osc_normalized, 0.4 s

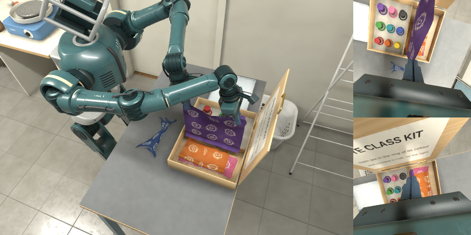R 665 -41 296, 33 0 -95, 1 -100 0, 2. L 467 -43 296, 20 0 -98, 1 -100 0, 2. Base. Camera 722 -656 1091, -27 55 -79, 92 39 -5

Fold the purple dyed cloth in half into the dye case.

[0.008, -0.235, -0.009, 0.000, 0.000, 0.000, 1.00, 0.011, -0.232, -0.006, 0.000, 0.000, 0.000, 1.00, 0.000, 0.000, 0.000]
